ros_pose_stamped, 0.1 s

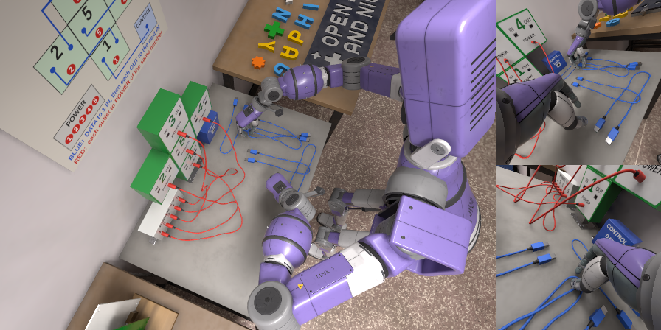R 557 -96 19, -10 10 -99, 72 69 0, 5, tips 15 33 124, 16 62 126, 7 44 74, -10 40 66. L 346 88 99, -8 -16 -98, -88 47 0, 13, tips 15 -27 125, 15 -66 125, 6 -43 75, -10 -40 66. Base. Camera 326 401 1094, 15 -32 -93, -91 -41 -1
right_pose: {position: {x: 0.5571, y: -0.0956, z: 0.0186}, orientation: {x: -0.390, y: -0.918, z: -0.027, w: 0.067}}
right_gripper: {position: 0.0051}
right_thumb: {thumb_x: 0.0147, thumb_y: 0.0328, thumb_z: 0.1243}
right_index: {index_x: 0.0159, index_y: 0.0621, index_z: 0.1255}
right_middle: {middle_x: 0.0066, middle_y: 0.0438, middle_z: 0.0740}
right_ring: {ring_x: -0.0099, ring_y: 0.0404, ring_z: 0.0657}
left_pose: {position: {x: 0.3461, y: 0.0876, z: 0.0988}, orientation: {x: 0.513, y: -0.854, z: 0.047, w: 0.076}}
left_gripper: {position: 0.0126}
left_thumb: {thumb_x: 0.0151, thumb_y: -0.0268, thumb_z: 0.1248}
left_index: {index_x: 0.0153, index_y: -0.0656, index_z: 0.1252}
left_middle: {middle_x: 0.0061, middle_y: -0.0433, middle_z: 0.0748}
left_ring: {ring_x: -0.0098, ring_y: -0.0401, ring_z: 0.0662}
base: {forward: 0.0000, left: 0.0000, turn_left: 0.000}

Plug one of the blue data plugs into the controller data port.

right_pose: {position: {x: 0.5571, y: -0.0956, z: 0.0126}, orientation: {x: -0.388, y: -0.919, z: -0.027, w: 0.067}}
right_gripper: {position: 0.0054}
right_index: {index_x: 0.0161, index_y: 0.0628, index_z: 0.1258}
right_middle: {middle_x: 0.0066, middle_y: 0.0437, middle_z: 0.0736}
right_ring: {ring_x: -0.0099, ring_y: 0.0404, ring_z: 0.0658}
left_pose: {position: {x: 0.3461, y: 0.0876, z: 0.0989}, orientation: {x: 0.514, y: -0.853, z: 0.046, w: 0.076}}
left_gripper: {position: 0.0128}
left_thumb: {thumb_x: 0.0151, thumb_y: -0.0263, thumb_z: 0.1245}
left_index: {index_x: 0.0145, index_y: -0.0661, index_z: 0.1249}
left_middle: {middle_x: 0.0056, middle_y: -0.0432, middle_z: 0.0740}
left_ring: {ring_x: -0.0098, ring_y: -0.0400, ring_z: 0.0667}
